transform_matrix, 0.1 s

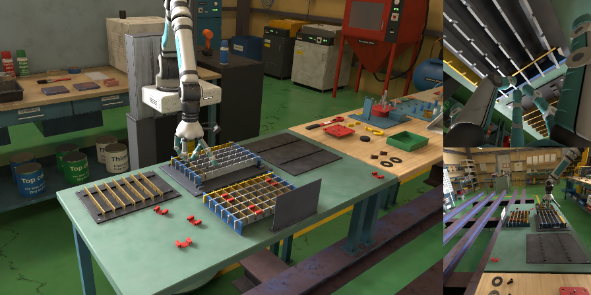R 495 -175 79, 0 -2 -100, 0 -100 2, 17, tips 0 -15 146, 112 -36 130, 11 15 146, -9 13 146, -112 -37 130. Base. Camera 1586 -851 703, -73 55 -41, 59 81 3
matrix: 1.000 -0.002 0.005 0.495 -0.002 -1.000 -0.025 -0.175 0.005 0.025 -1.000 0.079; gripper: 0.017; thumb: 0.000 -0.015 0.146; index: 0.112 -0.036 0.130; middle: 0.011 0.015 0.146; ring: -0.009 0.013 0.146; little: -0.112 -0.037 0.130
base: 0.000 0.000 0.000

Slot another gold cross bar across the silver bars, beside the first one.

matrix: 1.000 -0.003 0.003 0.493 -0.003 -1.000 -0.025 -0.214 0.003 0.025 -1.000 0.091; gripper: 0.015; index: 0.113 -0.036 0.129; middle: 0.009 0.013 0.146; ring: -0.009 0.012 0.146; little: -0.112 -0.036 0.130
